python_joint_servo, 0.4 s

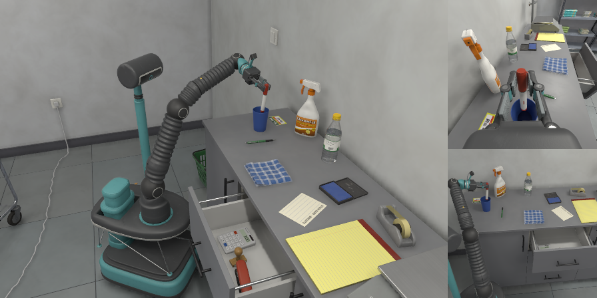R joints -56 19 51 -76 97 -109, 533 295 1088, 77 -58 -26, -60 -80 0, 20. Torso joints 141. Camera 858 -1201 1675, -28 81 -52, 94 33 0
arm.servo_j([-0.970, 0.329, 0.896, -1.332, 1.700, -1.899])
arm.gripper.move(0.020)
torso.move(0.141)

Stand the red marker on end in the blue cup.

arm.servo_j([-0.970, 0.253, 1.203, -1.305, 1.643, -1.674])
arm.gripper.move(0.001)
